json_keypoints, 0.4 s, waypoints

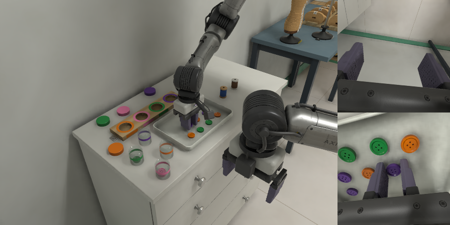R 281 -332 25, 0 0 -100, 100 -3 0, 24. L 448 -15 141, 0 0 -100, 0 100 0, 94. Base. Camera 823 136 618, -55 -57 -61, -69 72 -5
{"right": {"points": [281.1, -332.4, 144.7, 258.8, -331.7, 24.8, 302.6, -333.2, 24.7]}, "left": {"points": [448.2, -15.3, 261.4, 448.2, 41.7, 141.4, 448.2, -72.3, 141.4]}, "base": [0.0, 0.0, 0.000]}

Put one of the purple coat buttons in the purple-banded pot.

{"right": {"points": [310.9, -345.1, 191.1, 289.7, -344.4, 71.2, 331.5, -345.8, 71.1]}, "left": {"points": [448.2, -15.6, 261.4, 448.2, 41.5, 141.4, 448.2, -72.5, 141.4]}, "base": [-0.5, 0.0, 0.000]}
